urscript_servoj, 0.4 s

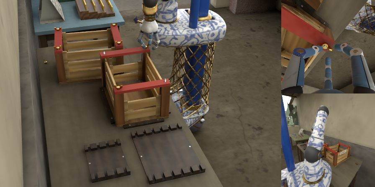R joints -24 28 45 109 -25 54 -104, 275 369 1008, 1 0 -100, -100 -9 -1, 39, tips 0 -25 146, 25 15 147, -25 15 147. Torso joints 579. Base. Camera 767 2001 1953, -21 -78 -59, -96 26 0
servoj([-0.4173, 0.4820, 0.7875, 1.8989, -0.4289, 0.9361, -1.8193])
rq_move(184)
set_thumb([0.000, -0.025, 0.146])
set_index([0.025, 0.015, 0.147])
set_middle([-0.025, 0.015, 0.147])
set_torso([0.579])
set_base([0.000, 0.000, 0.0000])

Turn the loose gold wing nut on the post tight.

servoj([-0.4100, 0.4859, 0.7847, 1.8949, -0.4323, 0.9362, -1.8279])
rq_move(177)
set_thumb([0.000, -0.031, 0.147])
set_index([0.025, 0.014, 0.147])
set_middle([-0.024, 0.014, 0.147])
set_base([0.000, 0.000, -0.0002])
